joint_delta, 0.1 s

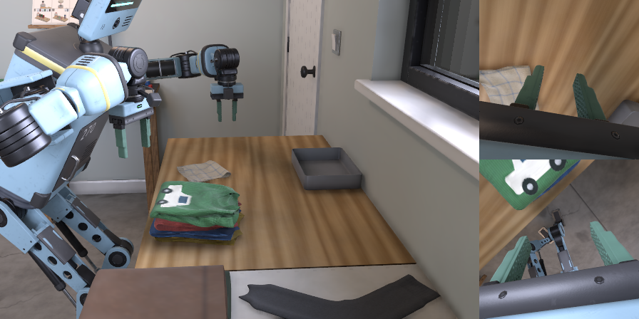R joints 133 71 -75 134 -67 107 -93, 340 -299 221, 0 -1 -100, -34 -94 1, 79. L joints 117 48 -75 106 -88 103 -16, 498 244 147, -1 0 -100, 96 28 -1, 40. Torso joints 364. Base. Camera 707 -1342 602, -10 93 -36, 99 10 0

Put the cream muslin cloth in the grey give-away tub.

R501501501502502500502500 L500502501504501500503500 B532505440
